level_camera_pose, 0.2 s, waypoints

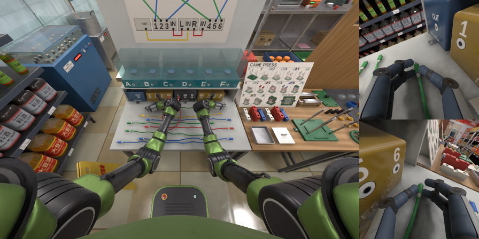R 311 667 599, 91 34 21, 34 -37 -87, 8, tips 0 -10 145, 12 20 146, -12 11 145. L -223 666 571, -91 41 8, 24 37 90, 7, tips 0 8 145, 12 -19 147, -12 -13 145. Base. Head 0 55. Camera 1503, 0 82 57, 100 0 0
R578667400591534521534463413008t500500500i500500500m500500500 L444666393409541508524537590007t500500500i500500500m500500500 B500500500 E500500

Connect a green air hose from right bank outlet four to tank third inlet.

R578667400591535521534463413000t500511495m500480490 L444667393409541508524537590000t500499500m500502499
